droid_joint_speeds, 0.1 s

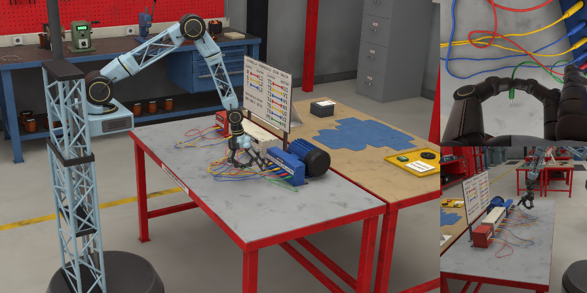R joints 15 54 -6 106 10 10 13, 688 -245 78, 15 -11 -98, 75 -64 18, 0, tips 0 -13 158, 30 107 171, 0 7 160, -30 99 175. Torso joints 672. Camera -655 -2411 1222, 45 81 -38, 87 -49 0

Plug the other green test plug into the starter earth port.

[0.30, -0.01, 0.49, 0.03, -0.70, -0.09, -0.90, 1.00, 0.000, 0.000, 0.000, 0.000, 0.000, 0.000, 0.000, 0.000, 0.000, 0.000, 0.000, 0.000, 0.000]
